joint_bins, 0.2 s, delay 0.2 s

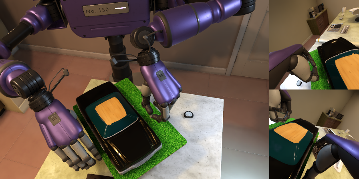R joints 92 31 -76 87 -99 66 -153, 868 -84 143, -10 14 -98, 84 54 -1, 168, tips 27 -19 216, 37 183 218, 7 183 219, -22 184 213, -49 181 180. L joints 117 36 -101 108 73 -90 115, 793 216 185, 7 -18 -98, -77 -63 6, 0, tips 29 -65 196, 31 -95 198, 11 -79 109, -18 -75 98, -39 -74 89. Torso joints 419. Camera 1324 197 971, -66 -6 -75, 2 100 -9

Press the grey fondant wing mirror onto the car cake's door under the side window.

128 128 128 128 128 128 128 255 128 128 128 128 128 128 128 128 128 128 128 128 128 128 128 120 149 134 146 108 151 143 0 128 128 128 128 128 128 128 128 128 128 128 128 128 128 128 128
